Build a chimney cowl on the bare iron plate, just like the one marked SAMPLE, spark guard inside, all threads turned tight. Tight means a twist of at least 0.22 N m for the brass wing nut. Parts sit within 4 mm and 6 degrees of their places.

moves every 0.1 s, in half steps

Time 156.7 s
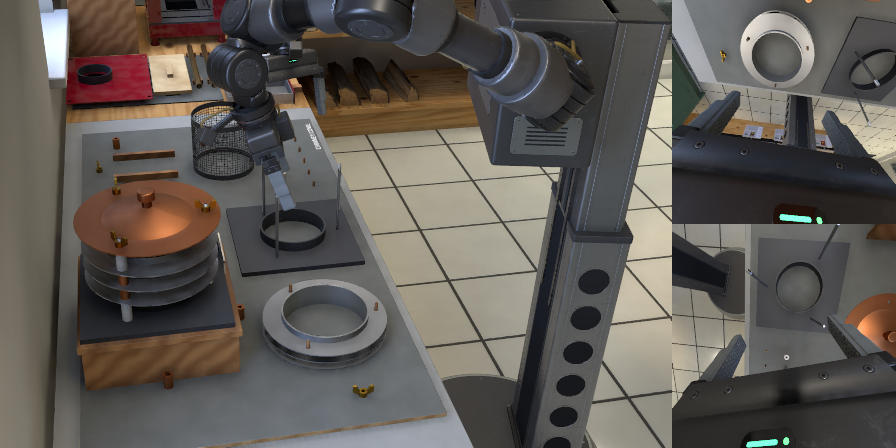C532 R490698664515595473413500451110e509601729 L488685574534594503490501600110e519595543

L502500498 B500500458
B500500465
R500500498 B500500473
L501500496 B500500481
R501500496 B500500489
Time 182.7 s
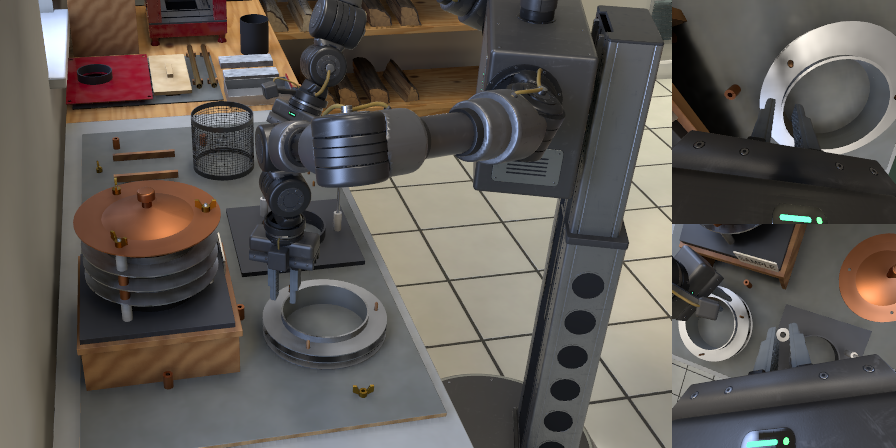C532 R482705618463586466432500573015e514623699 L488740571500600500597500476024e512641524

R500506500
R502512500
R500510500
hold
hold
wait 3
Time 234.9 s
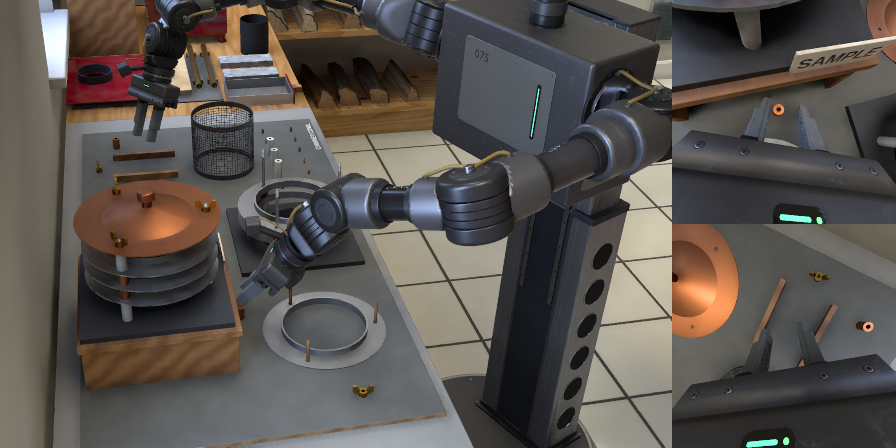C532 R402733709475592470425501566034e479653742 L469741575437577513521500598034e557664528

R413514588492544513500
R416516585492542513500
R424520576494538511500
R444530553496528510500
R467536529499516508500
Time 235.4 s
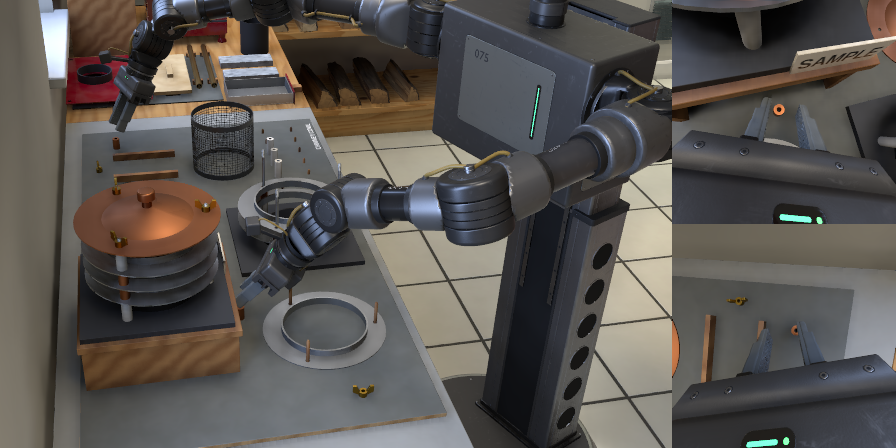C532 R383738730458587475450501587034e474660734 L469741574437577513521500598034e557664528

R486526510499508504500
hold
hold
hold
hold
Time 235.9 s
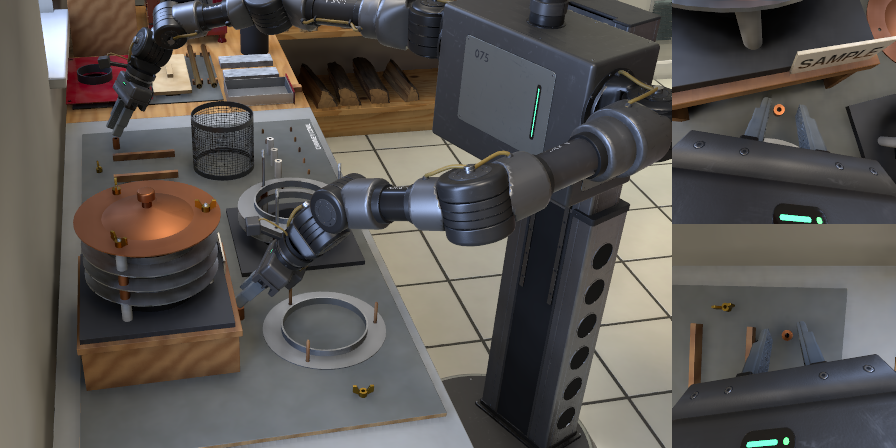C532 R381741731456587477454500589034e473663733 L469741574437577513521500598034e557664528

hold
hold
R498500498
L502500498
hold
hold
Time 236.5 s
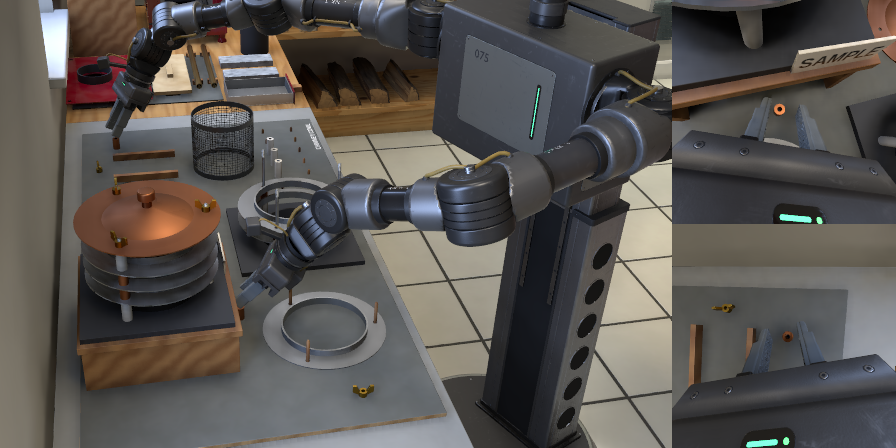C532 R381742731456587477453500589034e473663732 L469741574437577513521500598034e557664528

hold
L494510497
L489522496
L490530496
L496528497
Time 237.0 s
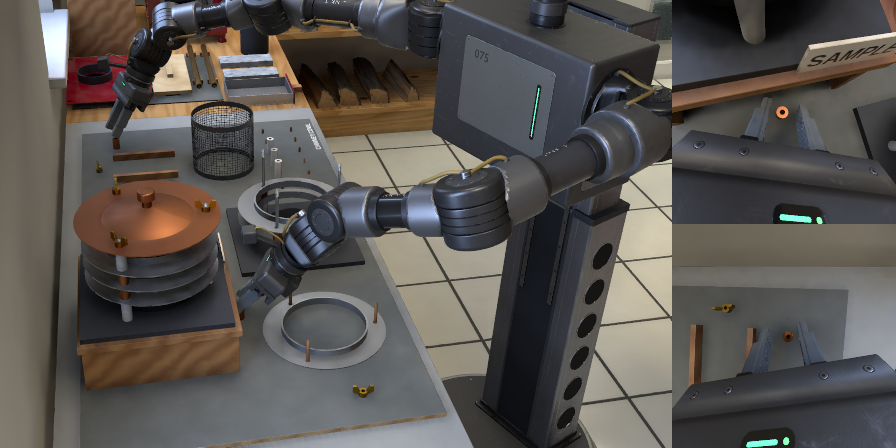C532 R381742731456587477453500588034e473663732 L467746574437577513521500598034e557667529

R500498500 L500518498
L502508500500500500466
hold
hold
L500498500
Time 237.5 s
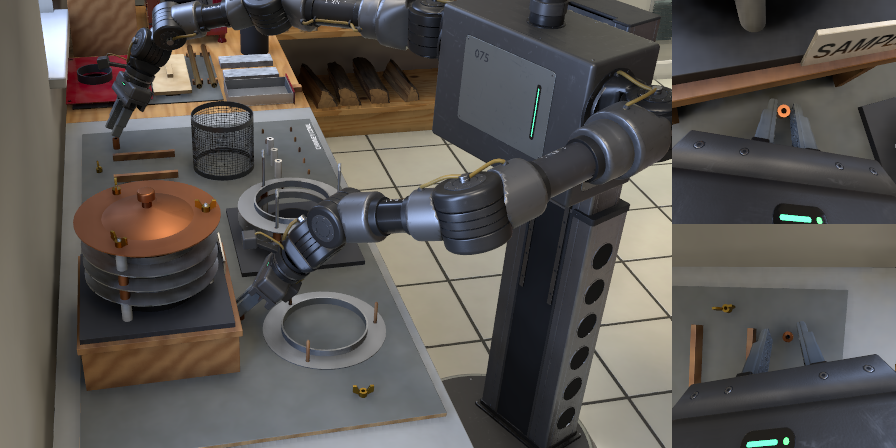C532 R381741731456587477453500588034e473663732 L467747574437577513521500598015e557668530

hold
hold
L502496500
L512478502
L523454508
L541428523500506500500
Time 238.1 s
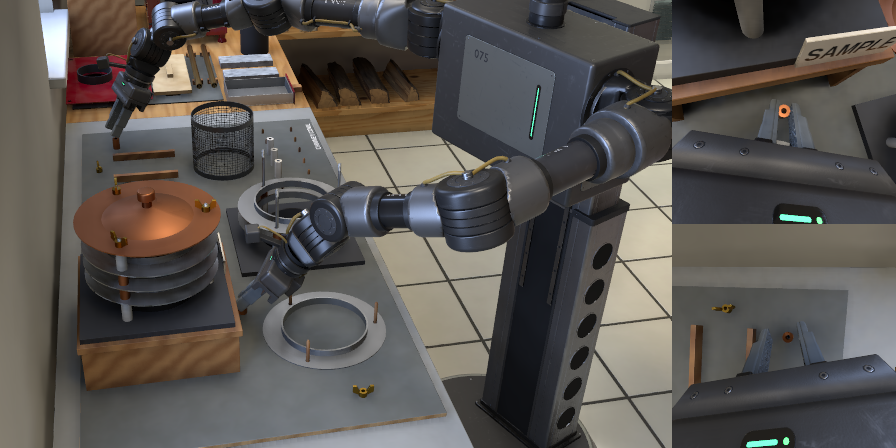C532 R381742731456587477453500588034e473663732 L469743574437577513521500598015e558665528

L556414542500512500500
L563420568500524500500e511436486
L565434591500534500500e502444498
L563444602500538498500
L562444608500540498500
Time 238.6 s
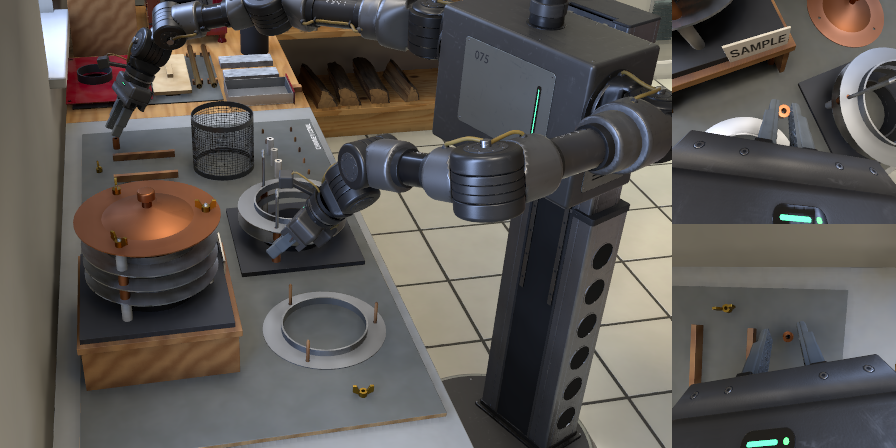C532 R381741731456587477453500588034e473663732 L484725592441576526541501591015e559651525

L563448606500540498500
L564448609500542500500
L565448607500542500500
L565446607500542498500e481458539
L563446606502540498500e483452542
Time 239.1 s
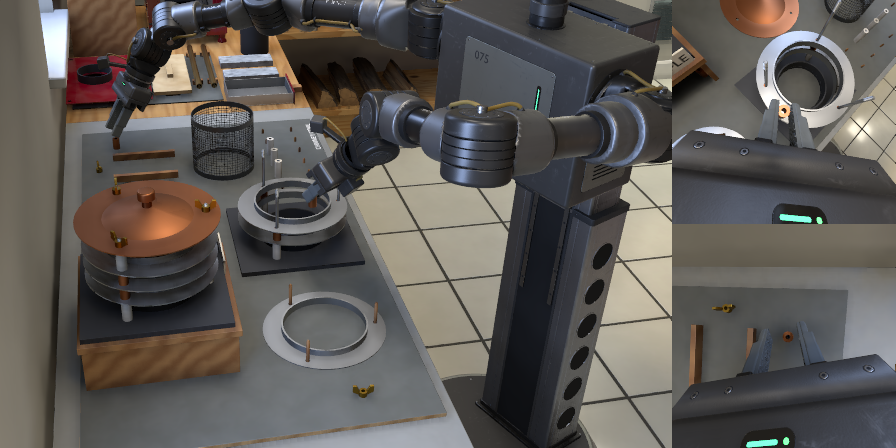C532 R381741731456587477453500588034e473663732 L500712618454577544570501572015e556642533

L561450604502540500500e482460546
L557458593500536500500
L549468580500532500500
L533490555500522500500
L520512534502514500500
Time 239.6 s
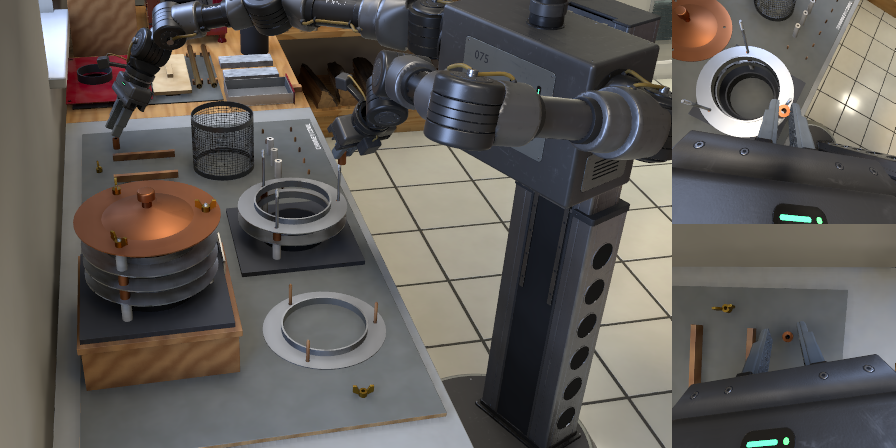C532 R381741731456587477453500588034e473663732 L512703640468577556587501549015e551635543

L509516516
hold
hold
hold
L497502508
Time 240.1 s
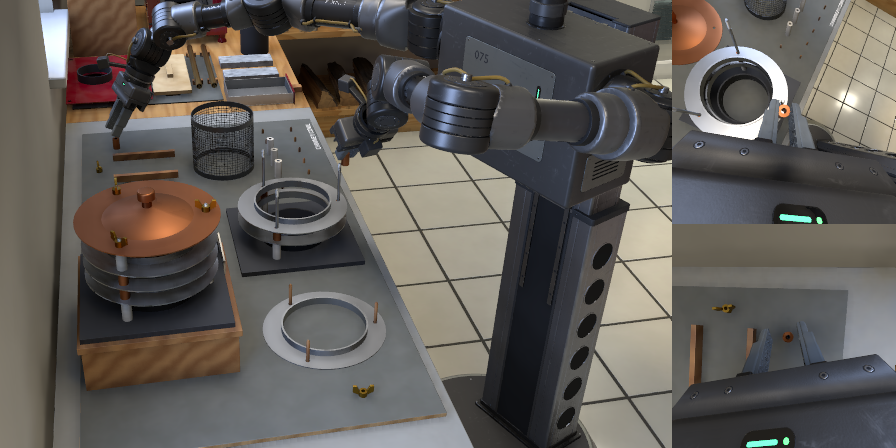C532 R381741731456587477453500588034e473663732 L513705642470576557589500547015e550637544

L491504517
L488504522
L490504521
L494502513
hold
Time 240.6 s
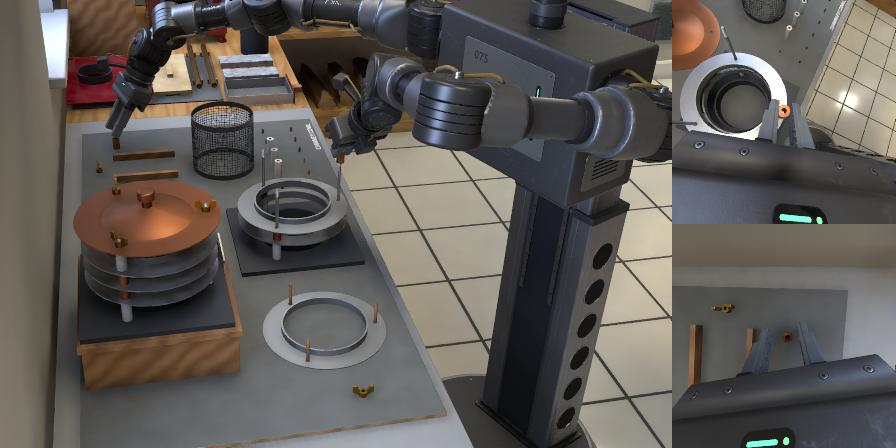C532 R381742731456587477453500588034e473663732 L511706646470576557589500547015e548638548

L500506500
L500512498
hold
L500504500
hold
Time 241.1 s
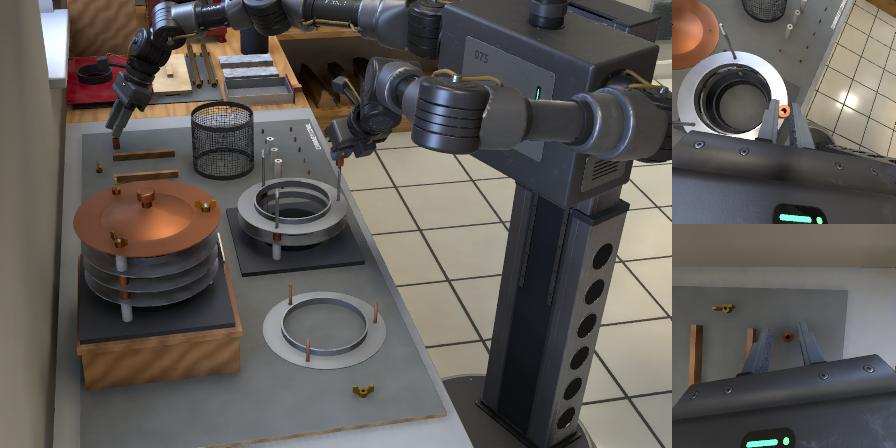C532 R381742731456587477453500588034e473663732 L511708646470576557588500547015e548639549

hold
hold
L502524498
L500552498
L500576500
L500584500
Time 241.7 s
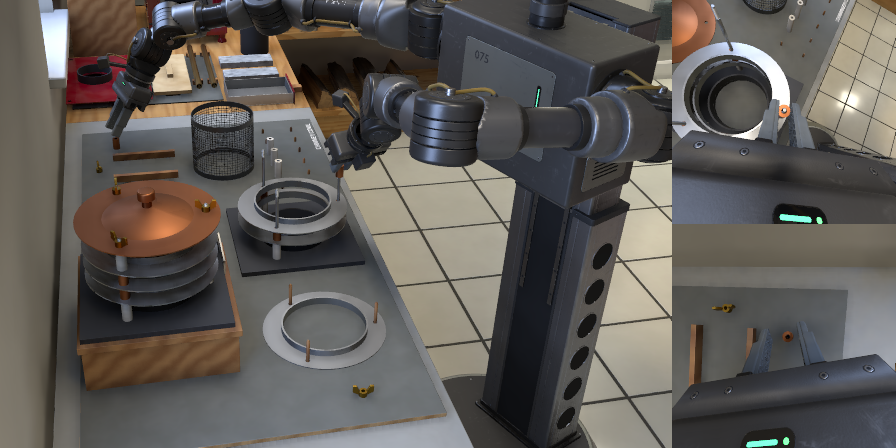C532 R381741731456587477453500588034e473663732 L511717646470576557589500547014e547646549

L502570498
L502550498
L502526498
L502510500498500500514
hold
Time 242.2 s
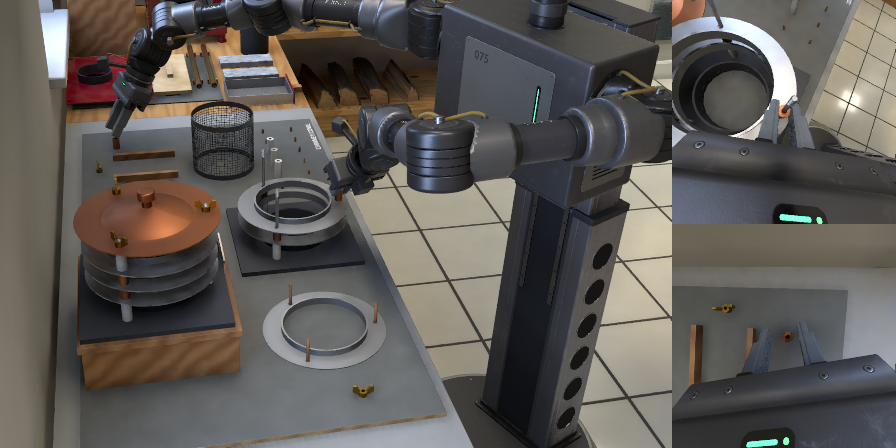C532 R381741731456587477453500588034e473663732 L511728646470576557588500547014e546655549

hold
hold
hold
hold
R502512500 L506480487
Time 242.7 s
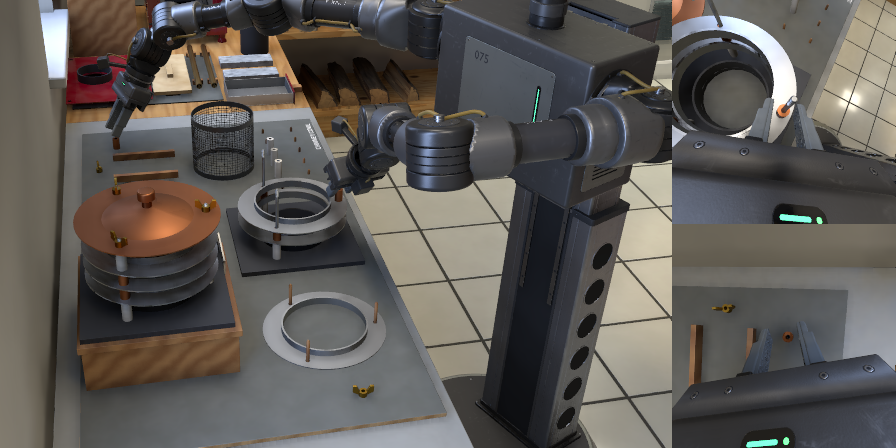C532 R381742731456587477453500588034e473663732 L511728646470577557588500547028e546655549

R502524502 L513460472e513464472
R502528502 L510444457502494500500e522452457
R504526501 L501438447504488501537e526450454
R502516500 L475440435506474503500e531456449
R502506500500500500466 L448444424507460505500
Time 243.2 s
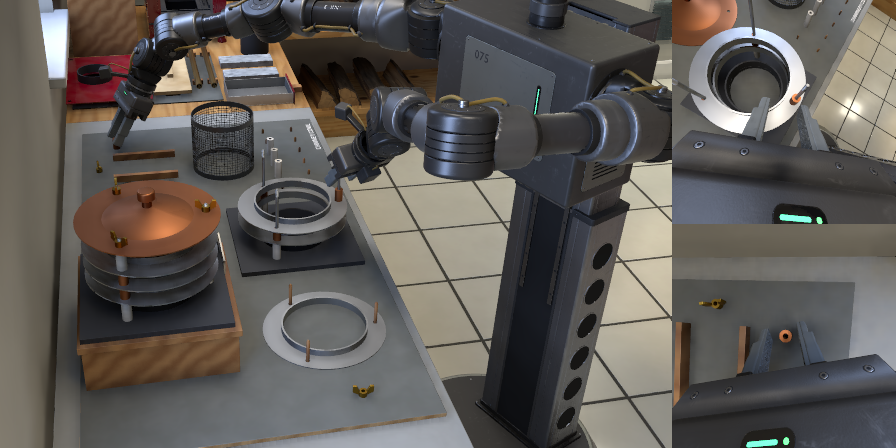C532 R381748731456587477453500588034e473667731 L510714633462575554582500558045e551645539

R500500500 L429456417509450508500
R500494500 L422468411509446508500
R505478497500498500500 L417480408508442510500
R514458490500494500500 L417488408508442512500
R537444472500482500500 L419498409506442513500e503504494
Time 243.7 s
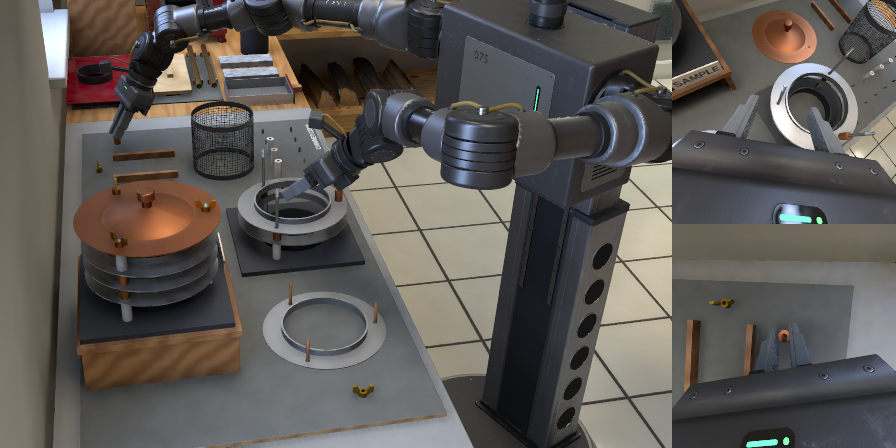C532 R383742730457587475451500587015e474664734 L489708611434567534546499589065e557643531

R563442452500470500500 L422508411504444513500
R582448437500460500500 L427530418502448513500
R590456428498454500500 L435556430502454511500
R592460425498452498500 L452584447501466506500
R592460425500454498500 L471602469499478504500
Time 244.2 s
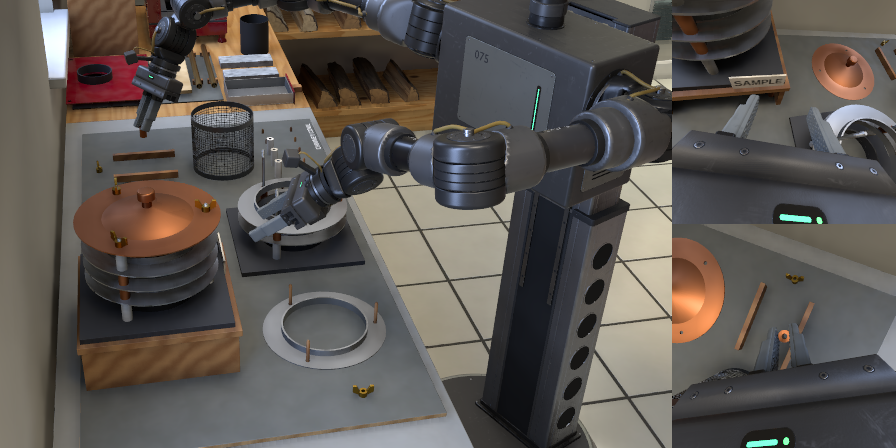C532 R404730714467587462424499565015e485656751 L474720594421561508510500600065e554652533

R594458425500452498500 L482606487499490504500e492576513
R594458425498452500500 L484596499499496506500e494570513
R594458425498452498500 L468572507500498510500e492560525
R594460425500454498500 L451554512500496514500e486550534
R594460425500454498500 L439542514501498518500
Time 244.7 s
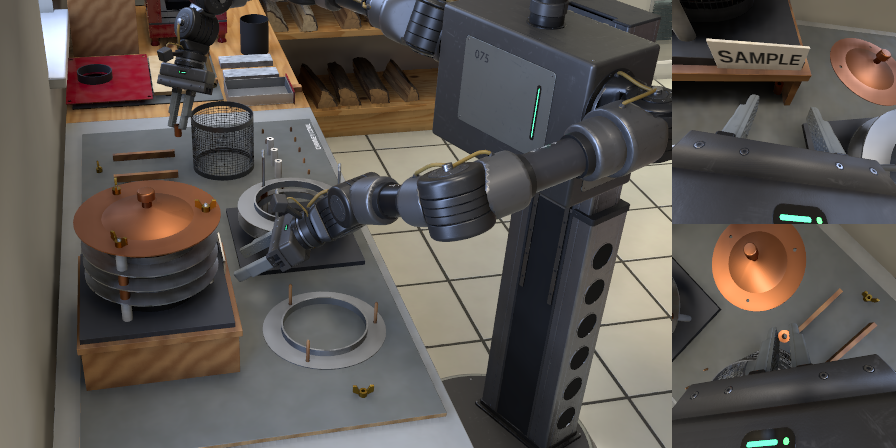C532 R427720695484587453405499530015e491656757 L465739594416555504505500600065e552669538

R594460425498452498500 L439542514502498521500
R594458425498452498500 L447534511502500521500
R594458425500452498500 L457526511501500518500e491546539
R597458424500452498500 L474516508e498532522
R594460425500454498500e481474478
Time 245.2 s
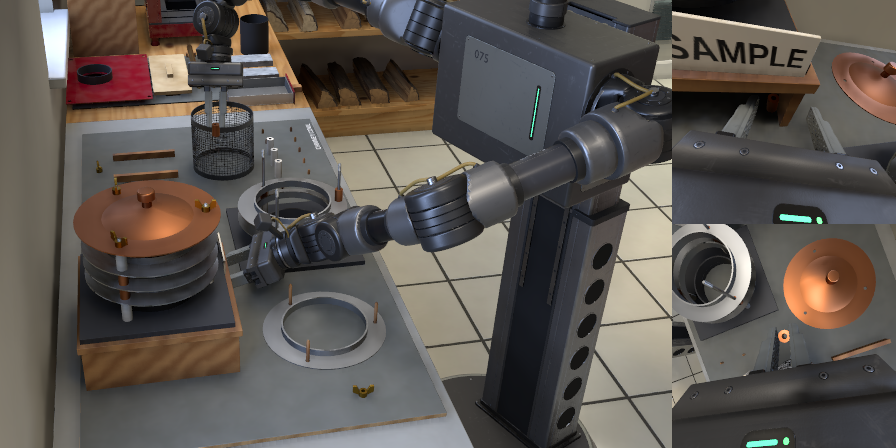C532 R450710677504587451401499490015e490654756 L454746595410544504504499600065e549679547

R595458423498454498500 L499500504500502502500
R592460427498454498500
R585468434500458498500
R568480447500466498500
R547500462500476498500
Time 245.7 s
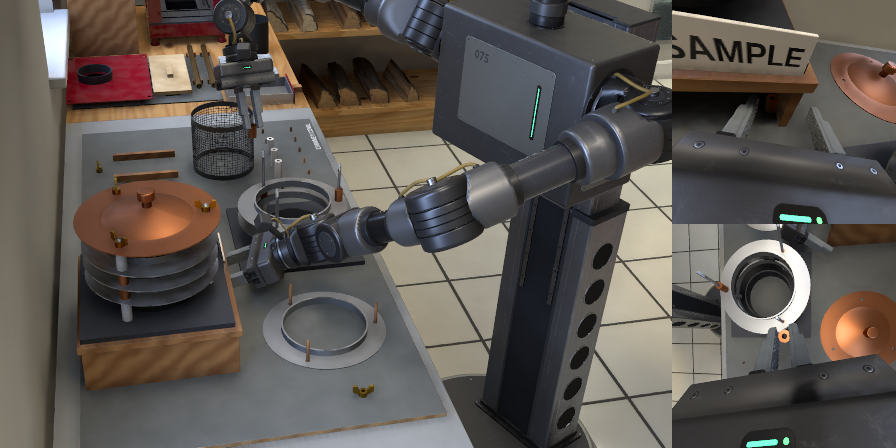C532 R470703661520587455410499457015e484647748 L454746596410543504504499600065e549679547

R528518477498486498500
R514518490
hold
hold
hold
hold
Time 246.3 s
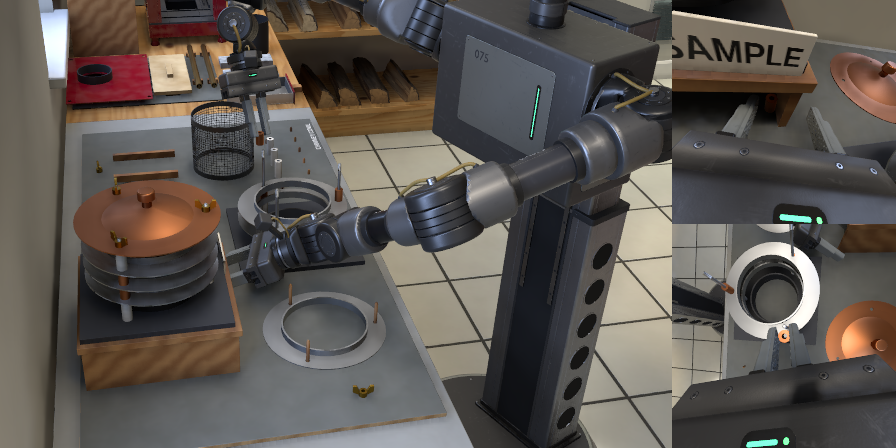C532 R472705659523587455411500454015e483647746 L454746596410543504504500600065e549679547

R503502492
R508504487
R511504484
R509502485
R506500491
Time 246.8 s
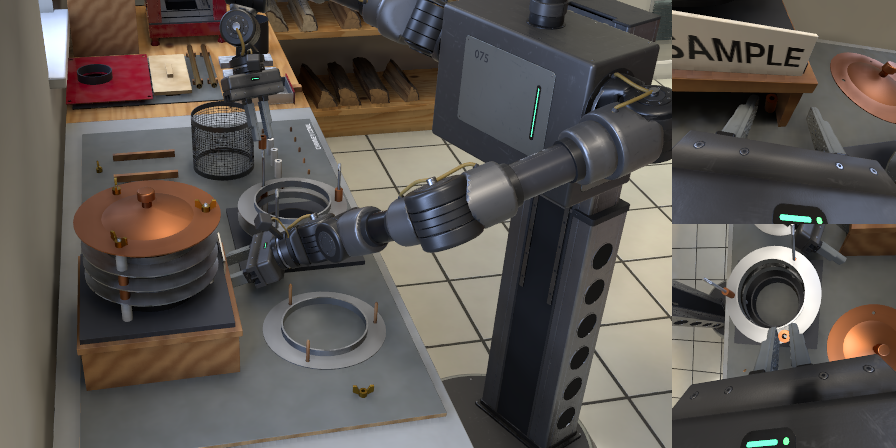C532 R474706656523587455411500454015e481646745 L454746596410543504504500600065e549679547

R503502496
R500508498
R500512500
R500510500
hold
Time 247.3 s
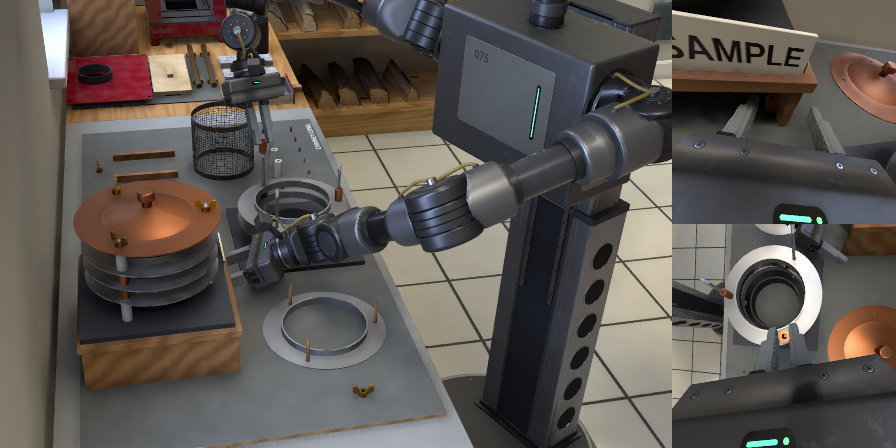C532 R474708656523586455411500454015e481647745 L454746596410543504504500600065e549679547

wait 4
R502498500
hold
hold
R502500500
hold
hold
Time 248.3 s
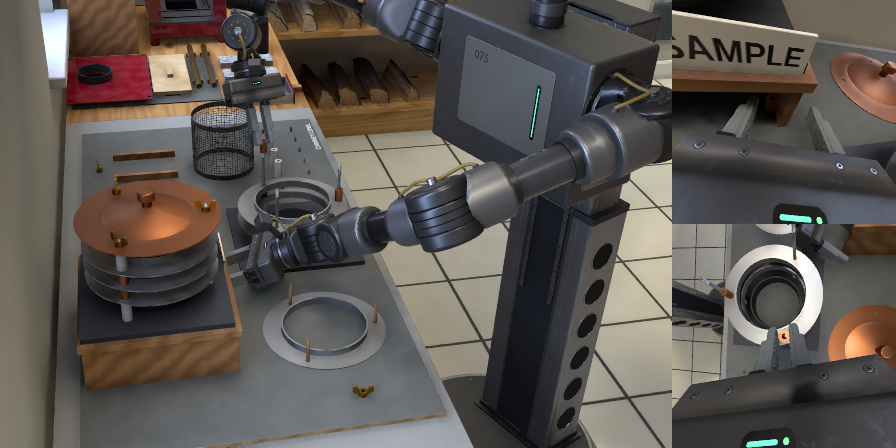C532 R474708656523587455411500454015e481647745 L454746596410543504504500600065e549679547

R500524500
R500552500e498508498
R500576500
R500582500
R500570500500500500500
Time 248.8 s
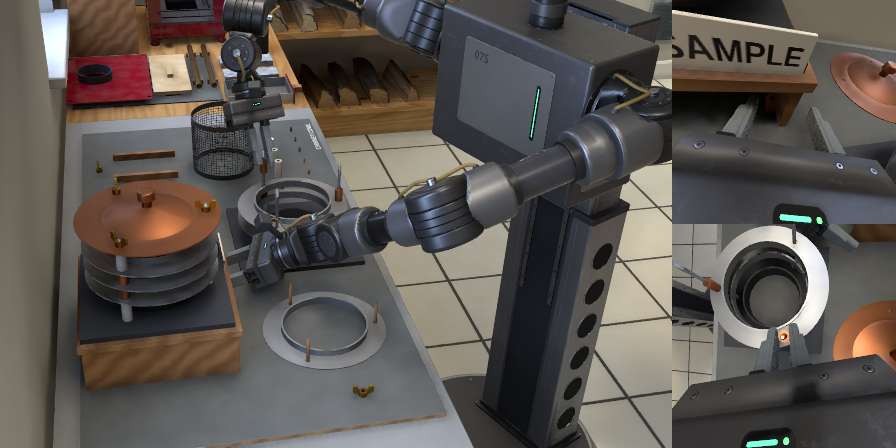C532 R474721656523587456411500454015e480650744 L454746596410543504504500600065e549680547

R500550500
R502526500
R502510500500500500513
hold
hold
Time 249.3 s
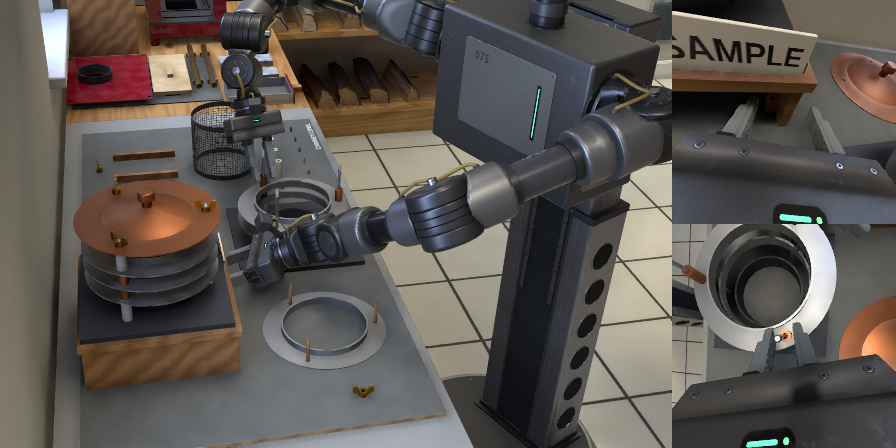C532 R474728656523587456411500453028e480652743 L454746596410543504504500600065e549680547

hold
hold
hold
hold
L489504502501500504500
